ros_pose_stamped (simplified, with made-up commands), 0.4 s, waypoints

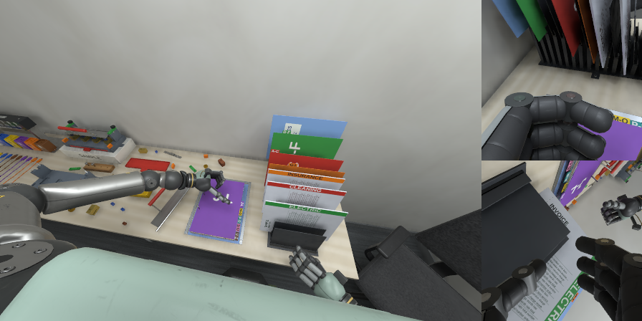R 272 -173 155, 72 65 -27, -35 66 67, 32, tips 0 -26 145, 23 23 147, 0 24 147, -23 24 147. L 509 147 174, 41 -80 -44, -91 -33 -24, 55, tips 0 94 133, 23 22 98, 0 22 98, -23 22 98. Base. Head 10 50. Camera 128 13 797, 63 11 -77, 17 -98 0
right_pose: {position: {x: 0.2719, y: -0.1728, z: 0.1551}, orientation: {x: 0.013, y: 0.796, z: 0.412, w: 0.443}}
right_gripper: {position: 0.0316}
right_thumb: {thumb_x: 0.0000, thumb_y: -0.0257, thumb_z: 0.1449}
right_index: {index_x: 0.0230, index_y: 0.0233, index_z: 0.1466}
right_middle: {middle_x: 0.0000, middle_y: 0.0236, middle_z: 0.1466}
right_ring: {ring_x: -0.0230, ring_y: 0.0236, ring_z: 0.1468}
left_pose: {position: {x: 0.5094, y: 0.1471, z: 0.1735}, orientation: {x: 0.658, y: -0.537, z: 0.483, w: 0.213}}
left_gripper: {position: 0.0551}
left_thumb: {thumb_x: 0.0000, thumb_y: 0.0945, thumb_z: 0.1333}
left_index: {index_x: 0.0230, index_y: 0.0216, index_z: 0.0976}
left_middle: {middle_x: 0.0000, middle_y: 0.0217, middle_z: 0.0978}
left_ring: {ring_x: -0.0230, ring_y: 0.0217, ring_z: 0.0978}
base: {forward: 0.0000, left: 0.0000, turn_left: 0.000}
head: {pan: 0.176, tilt: 0.872}

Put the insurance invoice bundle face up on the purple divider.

right_pose: {position: {x: 0.2819, y: -0.2926, z: 0.1715}, orientation: {x: -0.168, y: 0.789, z: 0.376, w: 0.456}}
right_gripper: {position: 0.0318}
right_thumb: {thumb_x: 0.0000, thumb_y: -0.0255, thumb_z: 0.1449}
right_index: {index_x: 0.0230, index_y: 0.0236, index_z: 0.1467}
right_middle: {middle_x: 0.0000, middle_y: 0.0243, middle_z: 0.1465}
right_ring: {ring_x: -0.0230, ring_y: 0.0239, ring_z: 0.1469}
left_pose: {position: {x: 0.5758, y: 0.0576, z: 0.1501}, orientation: {x: 0.657, y: -0.495, z: 0.534, w: 0.196}}
left_thumb: {thumb_x: 0.0000, thumb_y: 0.0942, thumb_z: 0.1337}
left_index: {index_x: 0.0230, index_y: 0.0216, index_z: 0.0981}
left_middle: {middle_x: 0.0000, middle_y: 0.0217, middle_z: 0.0983}
left_ring: {ring_x: -0.0230, ring_y: 0.0217, ring_z: 0.0983}
